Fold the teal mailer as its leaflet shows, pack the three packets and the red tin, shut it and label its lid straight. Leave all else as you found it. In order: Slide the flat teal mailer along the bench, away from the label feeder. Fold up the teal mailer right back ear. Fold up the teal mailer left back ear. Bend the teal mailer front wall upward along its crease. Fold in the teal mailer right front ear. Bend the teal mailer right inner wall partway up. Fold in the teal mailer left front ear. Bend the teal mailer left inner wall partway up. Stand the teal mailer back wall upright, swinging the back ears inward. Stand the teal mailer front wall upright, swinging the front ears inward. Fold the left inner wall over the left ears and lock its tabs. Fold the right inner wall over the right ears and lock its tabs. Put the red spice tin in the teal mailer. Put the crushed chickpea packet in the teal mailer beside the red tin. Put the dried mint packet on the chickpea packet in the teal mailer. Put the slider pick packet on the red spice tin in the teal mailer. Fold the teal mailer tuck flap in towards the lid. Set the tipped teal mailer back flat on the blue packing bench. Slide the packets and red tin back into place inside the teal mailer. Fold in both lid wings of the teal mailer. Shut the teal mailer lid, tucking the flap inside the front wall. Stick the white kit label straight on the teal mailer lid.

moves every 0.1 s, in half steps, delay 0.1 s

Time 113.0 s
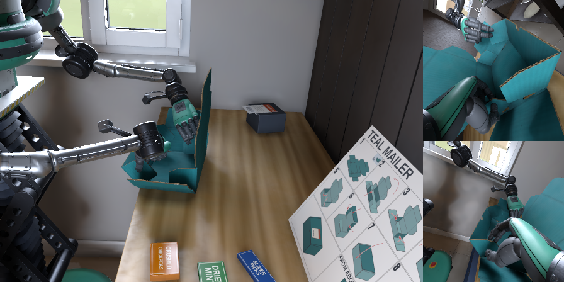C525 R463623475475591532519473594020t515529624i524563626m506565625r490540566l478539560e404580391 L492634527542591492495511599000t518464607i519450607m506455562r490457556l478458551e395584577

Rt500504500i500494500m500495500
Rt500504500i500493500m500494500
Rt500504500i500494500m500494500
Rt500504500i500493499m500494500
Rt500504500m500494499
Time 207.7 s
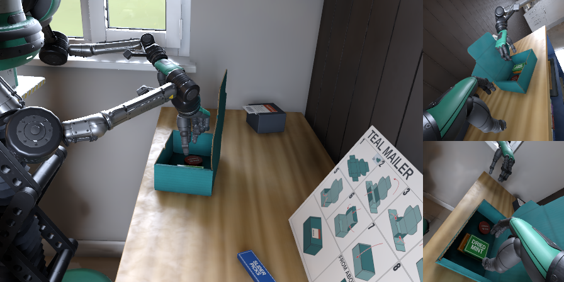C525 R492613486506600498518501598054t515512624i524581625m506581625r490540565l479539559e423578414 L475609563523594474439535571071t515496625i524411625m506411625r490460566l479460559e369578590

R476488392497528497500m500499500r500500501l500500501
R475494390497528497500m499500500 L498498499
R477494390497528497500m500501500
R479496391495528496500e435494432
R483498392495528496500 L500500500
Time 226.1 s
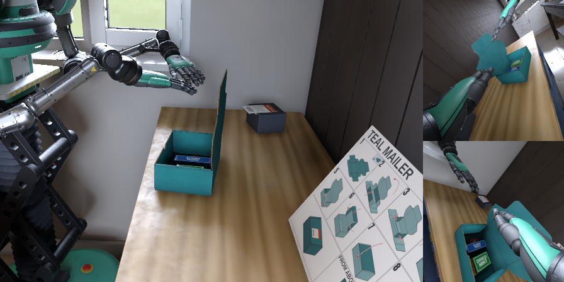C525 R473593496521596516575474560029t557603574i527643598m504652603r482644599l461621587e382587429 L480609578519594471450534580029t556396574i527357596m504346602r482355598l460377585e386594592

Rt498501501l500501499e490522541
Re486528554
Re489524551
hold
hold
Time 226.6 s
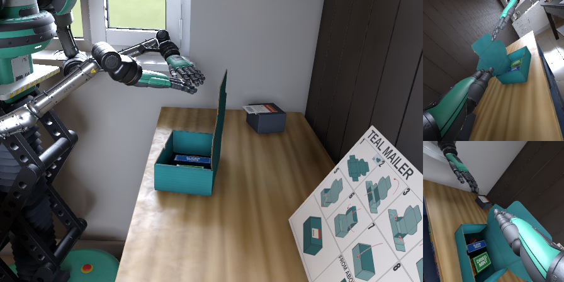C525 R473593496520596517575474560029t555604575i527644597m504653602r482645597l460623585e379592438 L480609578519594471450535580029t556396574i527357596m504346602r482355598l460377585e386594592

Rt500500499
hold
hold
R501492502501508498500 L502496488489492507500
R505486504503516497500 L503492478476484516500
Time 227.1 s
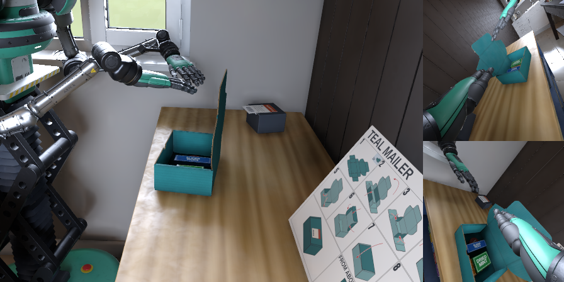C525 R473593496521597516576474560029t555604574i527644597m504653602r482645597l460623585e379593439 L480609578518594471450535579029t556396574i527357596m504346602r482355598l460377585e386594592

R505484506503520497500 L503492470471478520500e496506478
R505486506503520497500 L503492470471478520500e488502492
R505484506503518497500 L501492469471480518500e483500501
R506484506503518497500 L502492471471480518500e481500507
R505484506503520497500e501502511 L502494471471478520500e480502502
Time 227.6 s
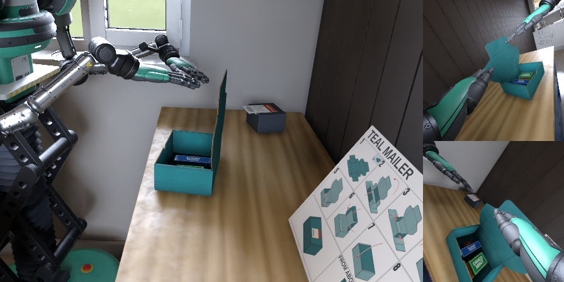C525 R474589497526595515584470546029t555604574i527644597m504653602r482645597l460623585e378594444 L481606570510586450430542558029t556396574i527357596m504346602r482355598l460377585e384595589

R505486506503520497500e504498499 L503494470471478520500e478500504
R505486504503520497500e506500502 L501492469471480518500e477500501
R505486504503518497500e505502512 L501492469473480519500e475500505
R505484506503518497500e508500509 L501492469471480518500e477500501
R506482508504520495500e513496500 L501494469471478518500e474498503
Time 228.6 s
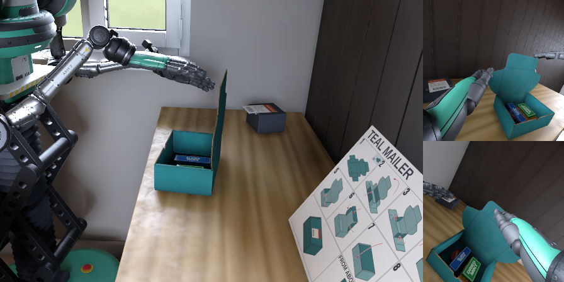C525 R478581499536593510592463512029t555604574i527644597m504653602r482645597l460623585e383593447 L482602553510554416404528506029t556396574i527357596m504346602r482355598l460377585e373595590

R515486505503518497500e530490499 L499494468471478520500e474496503
R527488502503516497500e538484491 L502492467471480520500e477496499
R540492498501514498500e545480489 L506494466473480519500e485498500
R550498494e542482494 L523494459476480518500e504502495
R554502494500502500500e534484498 L543496455478484516500e531506495
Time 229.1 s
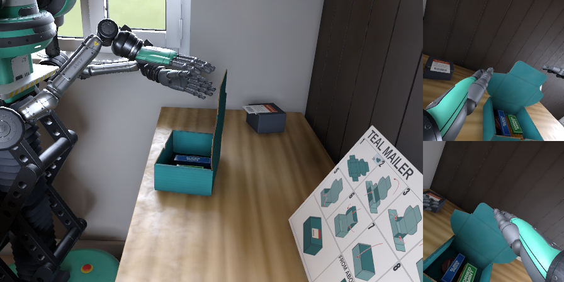C525 R485578500540592506592460498029t555604574i527644597m504653602r482645597l460623585e391590446 L483600544520534408402509483029t556396574i527357596m504346602r482355598l460377585e367594590

R556502494e534480492 L573496453485490508500e568506496
R552502493e537474482 L586498457495496503500
R535502494e524482484 L563498473
hold
L500500500
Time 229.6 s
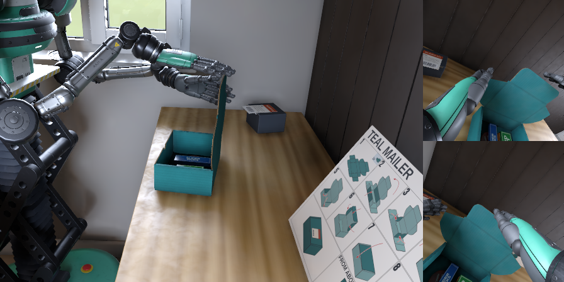C525 R497579498539592506592461498029t555604574i527644597m504653602r482645597l460623585e400585444 L500599534523527407403502477029t556396574i527357596m504346602r482355598l460377585e381596588

hold
hold
L502500501
L504500501
L504500501
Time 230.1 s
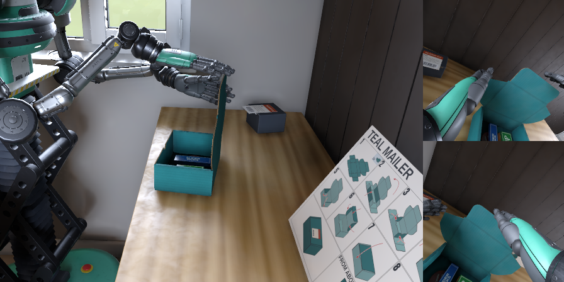C525 R496579498540592506592460498029t555604574i527644597m504653602r482645597l460623585e400585444 L499599534523528407403502476029t556396574i527357596m504346602r482355598l460377585e382596587

hold
hold
hold
hold
R501514502
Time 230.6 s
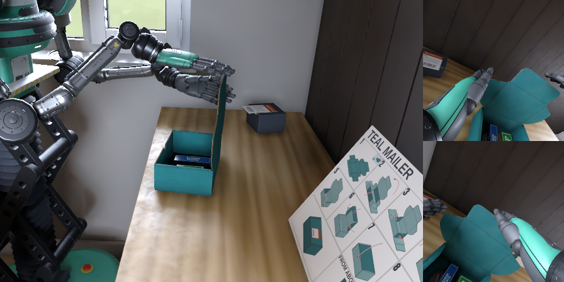C525 R496579498540592506592460498029t555604574i527644597m504653602r482645597l460623585e400585444 L500599534523528407403502476029t556396574i527357596m504346602r482355598l460377585e382596587

R501528504
R486524506
R467512507
R454510507
R451518508
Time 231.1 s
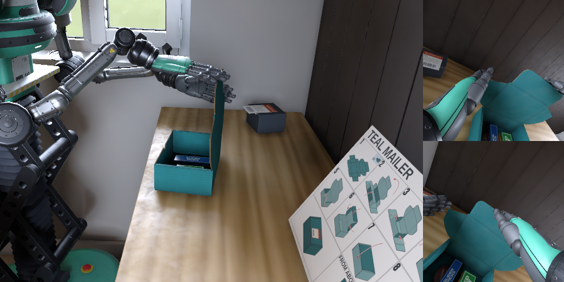C525 R494583499540592506592460498029t555604574i526644596m504653602r482645597l460623585e397587443 L500599534523528407403502476029t556396574i527357596m504346602r482355598l460377585e382596587

R454528507r500499501
R456540506
R461554505i501497503m500501500r501499502
R467566505i501495505r500499502l499499501e460510486
R478578504e466508488
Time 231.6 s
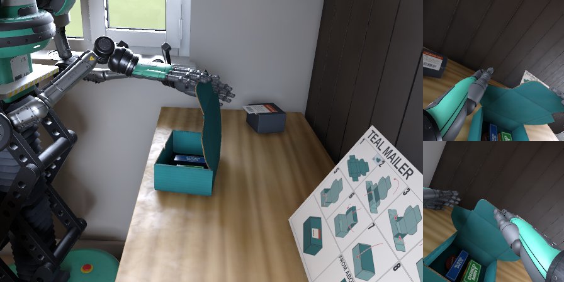C525 R482587501544590506590456498033t555604574i527648591m505656598r482649592l461625583e386591441 L499599534523528407403503476029t556396574i527357596m504346602r482355598l460377585e382596587

R491584501i500493508m500494507r500495506e473506492
R508574500i500494507m500495506r500495507l500499501e486504498
R509558499502500507500i500494507r501494507e492502500
R477516499506500506500m500496504e481502492
R446470498511500505500i500501500m500496505r501495505
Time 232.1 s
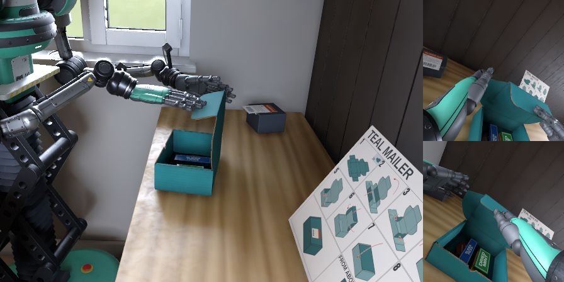C525 R479604502542591506591458497029t555604574i527641599m505655600r482646597l460623585e379592439 L500599534523528407403502476029t556396574i527357596m504346602r482355598l460377585e382596587

R448456486522502505500i500503497r500497503
R470470474532504504500i500503497m499499501r499499501
R490484465539506502500i500502498m499501498
R498490464541506502500m500502497
R500492465541504502500r498500500
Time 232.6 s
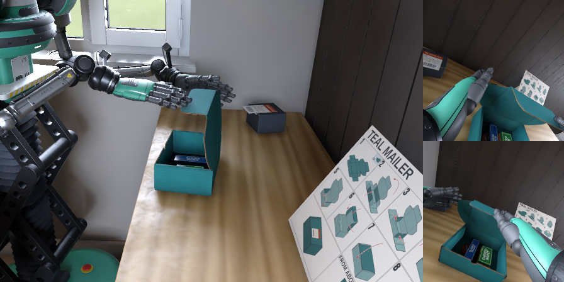C525 R470597498541588524591461487028t555604574i527643597m504651604r484643600l460623585e369592433 L500599534523528407403502476029t556396574i527357596m504346602r482355598l460377585e382596587

R502494465541504502500
R502494465539506502500r497500500
R502496465539506502500r496500500e464484474
R502496465541506502500e466484475
R503498463541506502500r496500500e467484479
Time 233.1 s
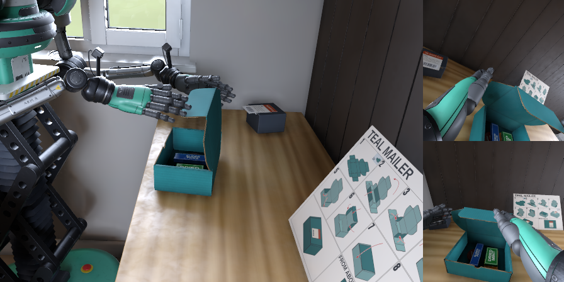C525 R470594490542573554591471470029t555604574i527644597m504653602r484645598l460623585e359588425 L500599534523528407403502476029t556396574i527357596m504346602r482355598l460377585e382596587

R502498465541506502500r496499500e467488484
R504498466541506502500r495499500e471486485
R504500466541506502500r495499501e475486486
R504500466541506502500r495498502e479486485
R509504463541506502500r495498502
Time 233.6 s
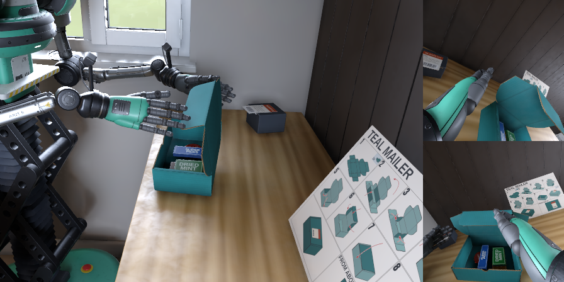C525 R471592481545549575589484457029t555604574i527644597m505653602r483646596l460623585e352584420 L500599534523528407403502476029t556396574i527357596m504346602r482355598l460377585e382596587

R521508460539506502500
R545518455533504502500
R570528450524502503500
R587536447r495498502
R589538450
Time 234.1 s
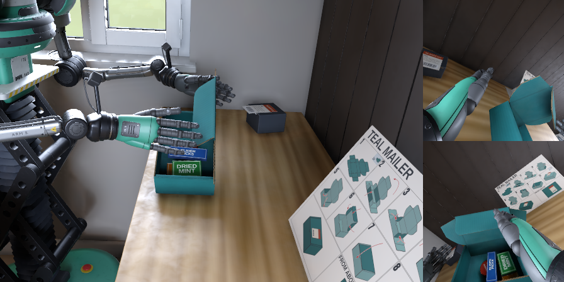C525 R481594471547528584587497452029t555604574i527644597m505653602r483645597l460623585e356580414 L499599534523528407403502476029t556396574i527357596m504346602r482355598l460377585e382596587

R560522468r498500501
R522510488m497499501r503501499
Rm497499502r504501499
Rm496499502r503502498
Rr501503497
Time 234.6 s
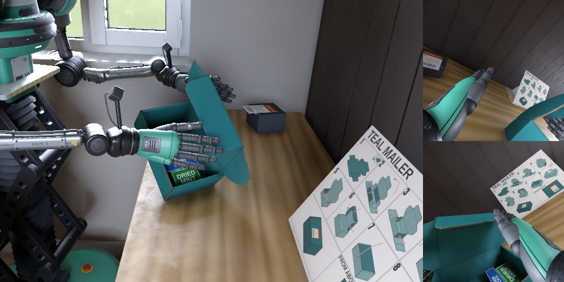C525 R491598465547528584587497452030t555604574i527644597m506654601r482642601l460623585e368575409 L500599534523528407403502476029t556396574i527357596m504346602r482355598l460377585e382596587

hold
R502502501502500501500m496499501r500502498 Li500500501
R500500500 Lt511508505i500504506m500503503r500501502
Lt523533521i499513514m501513512r501521516l501508507
Rm497498502 Lt514563539i498528523m502525519r504573519l506540519
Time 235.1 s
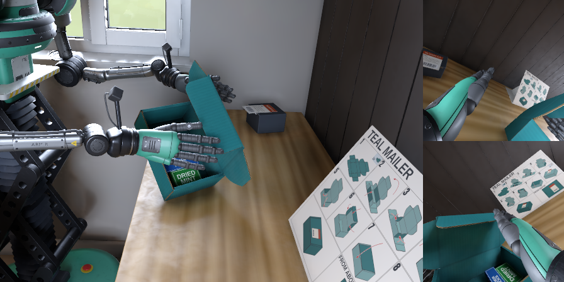C525 R492598465547527584587497451030t555604574i527644597m504655600r482646597l460623585e368576409 L500599534523528407403502476031t561399576i527358599m504348603r482356598l460377586e382596587

Lt480586546i498528520m502539519r507599485l515574502
Rm497497503 Lt442588531m501535512r507578455l517573470
Lt449559513i499514506r504535453l506544459
Rm497497504 Lt465532499i499508503l506512472
Lr500501493l504500490
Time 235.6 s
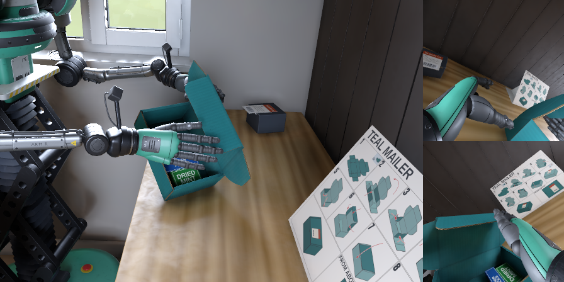C525 R491598465547527584587497451029t555604574i527644597m504654601r482646597l460623585e368576409 L500599534523528407403502476096t525505625i524392623m506393625r490459573l476461566e382596587

Rm498497503 Lt493504498r500500495l502500495
Rm498499501
Rm498499501 Lt498500500
Rm498498502
Rm498498502
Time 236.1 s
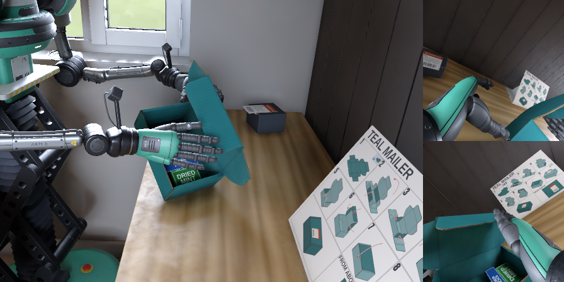C525 R491598465547527584587497451030t555604574i527644597m504654602r482646597l460623585e368576409 L500599534523528407403502476096t515512623i524394624m506394625r490460566l479461559e382596587

Rm498498502
Rm498498502
L494496498506504500500t500495501i500510501m500506500
L485486495518514497500t500489501i500516501m500512500
Rm498498501 L479480494527520494500t500489501i500515501m500512500
L475478492529524494500t500487500i500513500m500512500
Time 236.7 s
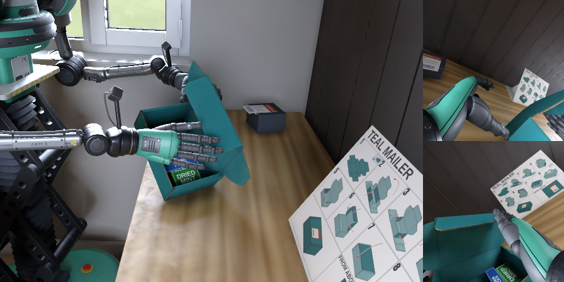C525 R491598465547527584587497451029t555604574i527644597m504653603r482646597l460623585e368576409 L498598534520533408402504481091t515507624i524404625m506399625r490460566l479461559e383595589

Rm498499501 L475478492529524494500t500488500i500513500m500512500
Rm498497503 L476478490531524495500t500488500i500512500m500512500
Rm498497503 L476478490531524495500t500487500i500512500m500512500
Rm498497503 L474480490529524494500t500488500i500505500m500512500
Rm498498503 L474478490529524494500t500490500i500504500m500506500
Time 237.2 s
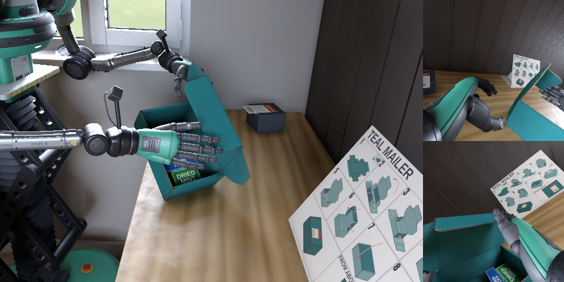C525 R491598465547527584587497451028t555604574i527644597m505652603r482646597l460623585e368576409 L491593532503556417401511504053t515489624i524423625m506418625r490460566l479461559e388591599

L474478490531524495500t500498500i500503500m500501500r500500499
Rm498498502 L474478490531524495500i500502500m500502500r500501500
Rm498500500 L474480490529522494500t500501500i501500500m500501500r500501500
L474480490529522494500t500495500i500501500m500503500r500500499
L474480488529524494500t500498500i500499500r500499500
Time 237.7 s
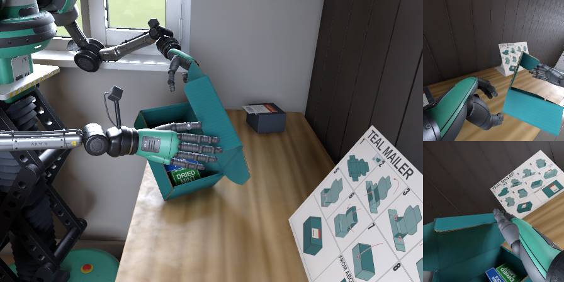C525 R491598465548527584587497451029t555604574i527644597m505652603r482646597l460623585e368576409 L484589530491576436405512528040t515482624i524428625m506425625r490460566l479461559e396586607

Rm497500501 L474480488531524495500t500497500i499501500
L474480488530524497500i500499500m500501500
L474480488529524494500
Rm498497503 L474480484529524494500
Rm498496504 L475482480531522495500
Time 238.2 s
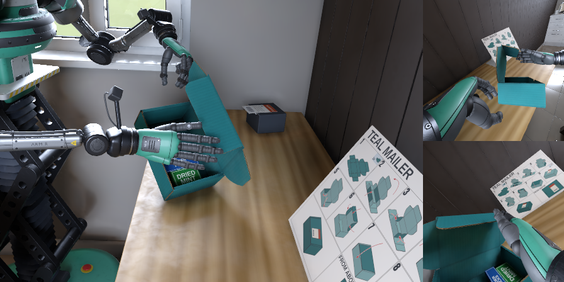C525 R491598465547527584587497451030t555604574i527644597m504654601r482646597l460623585e368576409 L477584528484591461414506550036t515478624i524428625m506427625r490460566l479461559e407580609

L476482476531522495500
Rm498499500 L476482470529524494500
Rm498500499 L477482459528524496500
L479482439528522496500
L483484418531522495500
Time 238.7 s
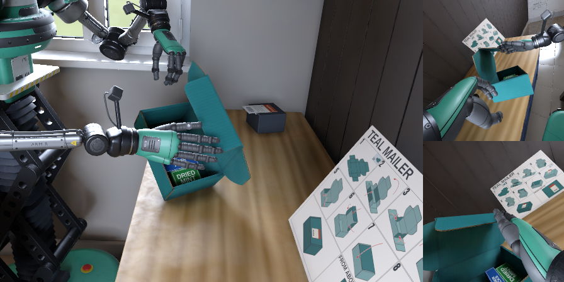C525 R491598465547527584587497451029t555604574i527644597m504653602r482646597l460623585e368576409 L470580522484598490426494567036t515478624i524427625m506427625r490460566l479461559e421574604

Rm498500501 L489488400529524494500
Rm498500501 L493494393529524494500
Rm498498502 L508516404523518494500
Rm498498502 L532546428511510497500
Rm498498502 L539554460502504499500
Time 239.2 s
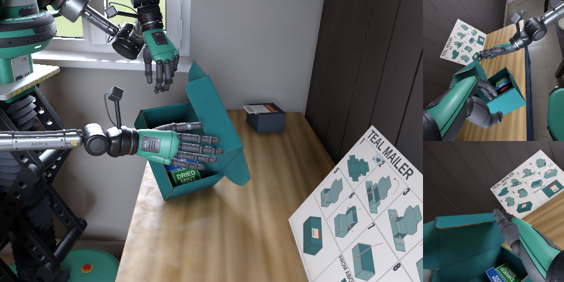C525 R491598465547527584587497451030t555604574i527644597m504654601r482646597l460623585e368576409 L468579499489598519440478577036t515478624i524427625m506427625r490460566l479461559e437566579

L524532484t500501500
L507508498
Rm498498503
hold
Rm498497503
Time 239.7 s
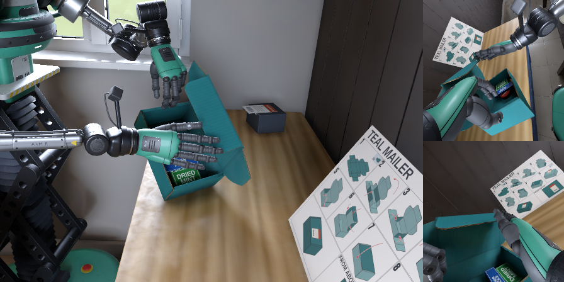C525 R491598465547527584587497451030t555604574i527644597m504654601r482646597l460623585e368576409 L473586493490597520441477578037t515479624i524427625m506427625r490460566l479461559e438566575

Rm498499501
Rm498499501
Rm498498502 L500498500
hold
hold
L500500500
